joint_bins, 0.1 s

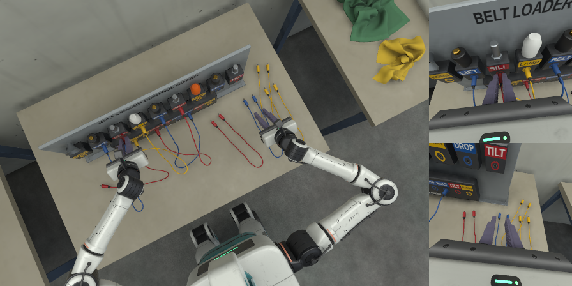R joints 126 82 -123 124 -117 57 50, 527 -369 155, 71 0 -71, -1 -100 0, 25. L joints 115 32 -106 92 -109 65 65, 659 149 228, 70 -1 -72, -1 -100 0, 12. Torso joints 305. Base. Camera 390 -86 1284, 10 -6 -99, -46 -89 0

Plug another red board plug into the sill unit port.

128 128 128 128 128 128 128 51 127 127 128 125 128 127 126 1 128 128 128 128
